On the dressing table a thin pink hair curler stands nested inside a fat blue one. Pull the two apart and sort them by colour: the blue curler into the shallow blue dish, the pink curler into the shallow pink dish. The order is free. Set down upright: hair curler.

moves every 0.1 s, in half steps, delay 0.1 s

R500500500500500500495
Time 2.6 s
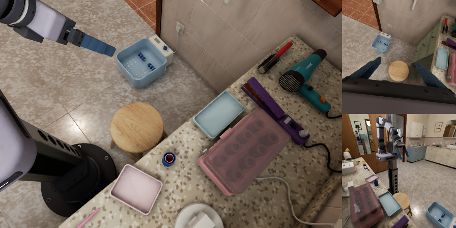C568 R458603339534584543584494446128e392508254

R505504493502504501500
R512510485506510502495
R522516474507516505500
R530522462511524506494
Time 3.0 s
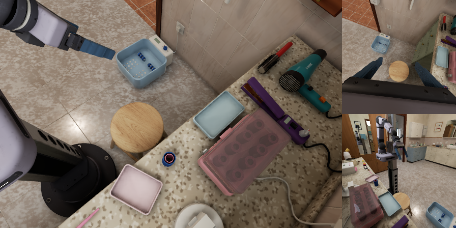C568 R460605336535583544580497441118e392508254

R538528452513530505500
R542530447514534503495
R543532445512534502500
R545534444510534501495
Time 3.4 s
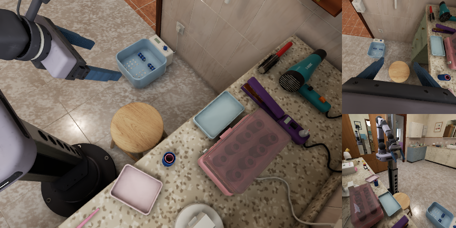C568 R469611325543580543564507424107e393508254

R546534442508536501500
R547534440508536501494
R549536439507536498500
R551538433503536497495
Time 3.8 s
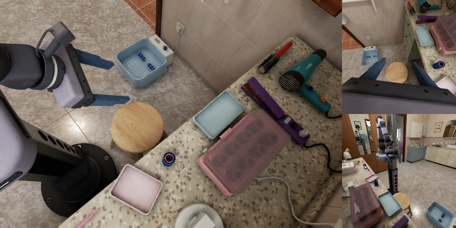C568 R478618313553577536542513410096e397509257

R552538431499536496500
R550538431498538495495
R548540430496538494500
R548540430494536494495
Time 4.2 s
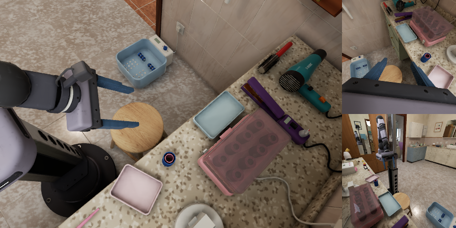C568 R489626298563576519516512402086e406511261

R550538431493534491500
R548536430491534490494
R545534433488534492500
R541532438488532492495
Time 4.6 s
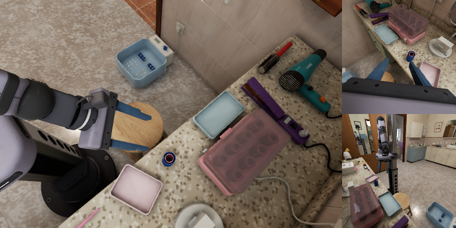C568 R499634283569572498491505400075e418516267

R534526451490524492500
R525518466493516495500
R513508481495510496500
R505502493
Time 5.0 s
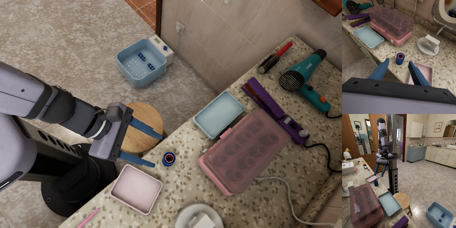C568 R505638275570569484478500402070e426520270

hold
hold
R509510499500500500495
R520520497500500500491
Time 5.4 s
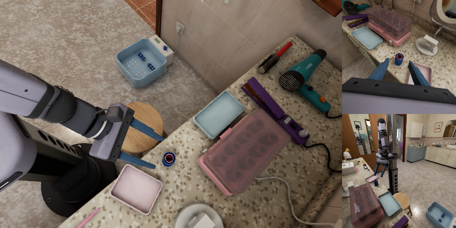C568 R506639274571569484478500403065e427521271

R532532492
R539540491500500500495
R539542491
R537538492500500500495
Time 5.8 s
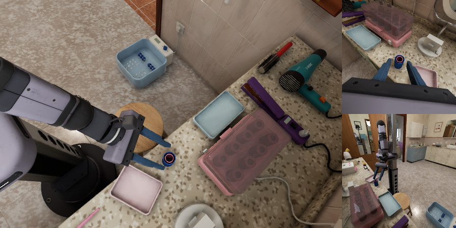C568 R513647272571569483477500403056e436528272

R530528494
R520518497
R509510499
R503502499
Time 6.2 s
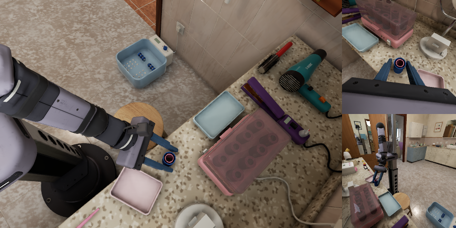C568 R518652272571569483477500403051e440533272

hold
R500500500500500500481
hold
R500500500
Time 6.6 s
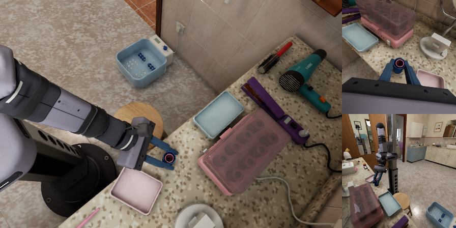C568 R518652271571569483477500403037e440533272

hold
R500500500500500500494
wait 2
R500480500
R500458500
R500444500
R500440500
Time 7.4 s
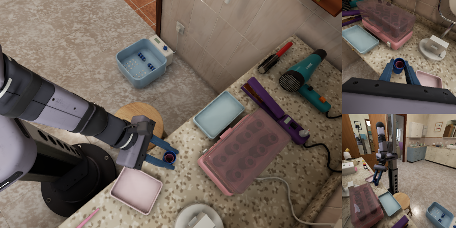C568 R518646271571569483477500403037e436527270

R500436500
R505436504500498500500
R527444526500496500500
R552458552500492500500
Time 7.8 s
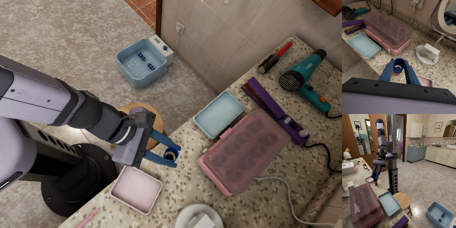C568 R519632272571569484478500402037e428521267

R570478571500490500500
R580492579500488500500
R582498580500488500500
R582500582501488498500
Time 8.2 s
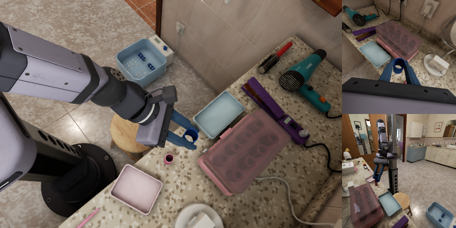C568 R534628287571569489485499401037e435527272

R582500582501490498500
R582502582501490498500
R580514579501488498500
R574532573501488498500
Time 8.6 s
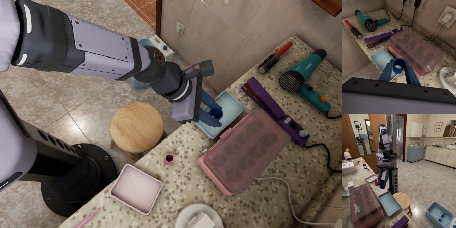C568 R552629305572569494493500400037e444541280

R554560553501490498500
R534578531501490498500
R514570514501492498500
R504550501
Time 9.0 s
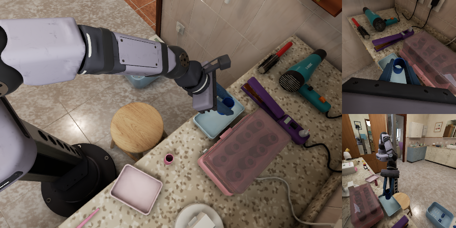C568 R562642315572569500500500400037e451557284

R499526497
R501510498
hold
hold
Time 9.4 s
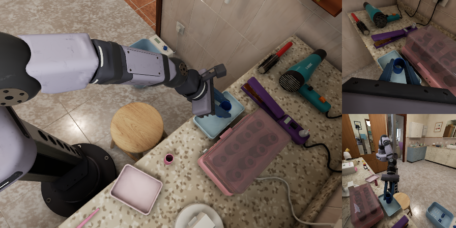C568 R562647315573569501501500400037e452559284

hold
R498504499
R500510500
R500512500
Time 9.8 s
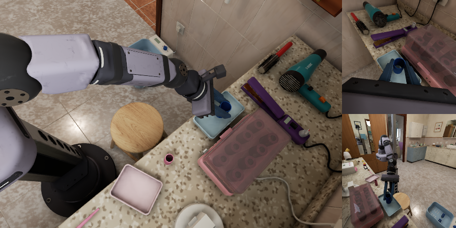C568 R562648315572569501501500400037e452559284

R500512500
R500512500
R500512500
R500512500
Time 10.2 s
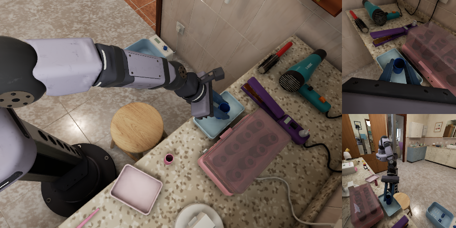C568 R562650315573569501501500400037e453561284

R500510500
R500512500
R500500500
hold
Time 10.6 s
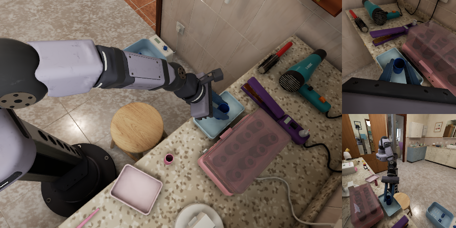C568 R562651315573569501501500400037e453562284

hold
hold
hold
hold
R500500500500500500521
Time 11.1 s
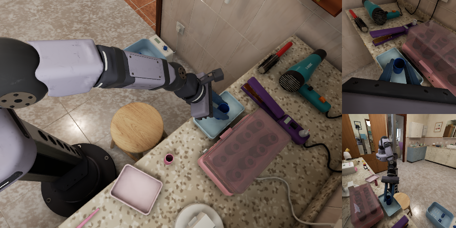C568 R562651315573569501501500400037e453561284

hold
hold
hold
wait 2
R487486500
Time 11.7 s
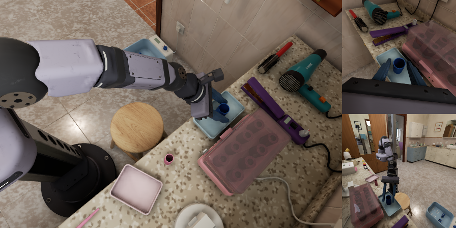C568 R562651315573569501501500400058e453561284

R470472500
R448454499
R432444493499502502500
R423450473499504504500
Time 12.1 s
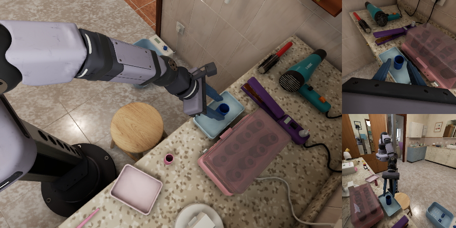C568 R552642314573569501501500400058e447548284

R418470450500506506500
R417488435500508506500
R420500425501508504500
R422506420499508504500
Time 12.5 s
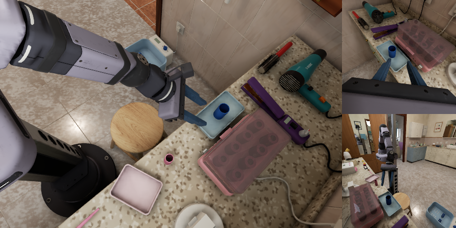C568 R535637302571571498496501400058e438532278

R422506420500510506500
R422506420500510506500
R422506420498508506500
R427508424498508506500
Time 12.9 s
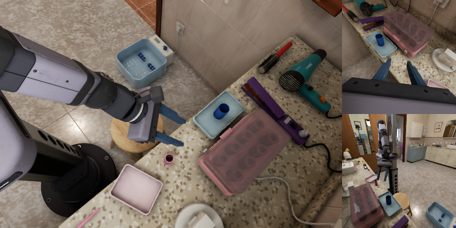C568 R518638285568573494490500400058e430524271

R435506431501508504500
R451504447
R466504465499504502500
R483504483
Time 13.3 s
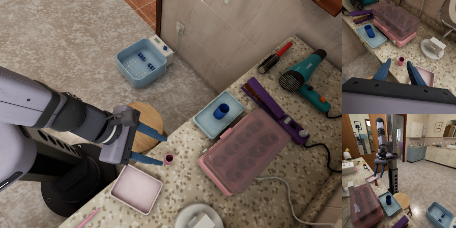C568 R507639274566574492487501401058e425519266

hold
hold
hold
R509510499499500502495
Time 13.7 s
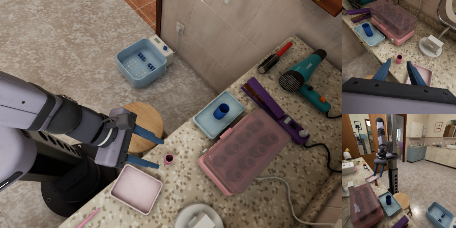C568 R506639273566574491486500401058e425519266

R518520496499500502491
R527532495
R534540495500500500495
R535540496
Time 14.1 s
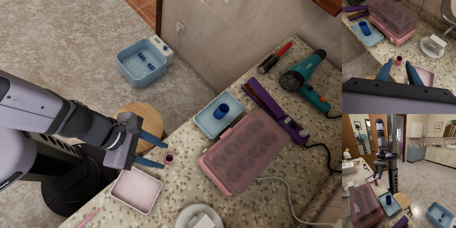C568 R512645272565575491486500401044e433524267

R534536495501500498496
R527528497
R518518498
R507508498
